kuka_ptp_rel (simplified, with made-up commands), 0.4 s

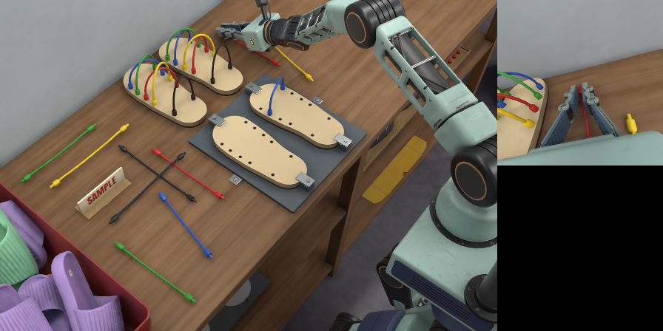R joints 20 74 -3 64 -45 -28 -146, 847 -234 22, 89 -1 -46, 0 -100 2, 10. Torso joints 352. Base. Camera -46 761 1191, 38 -46 -80, -77 -63 0

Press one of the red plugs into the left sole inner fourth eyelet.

PTP_REL {A1 1.43, A2 -13.33, A3 1.52, A4 11.94, A5 -3.67, A6 1.38, A7 1.80}
GRIP(0.0)
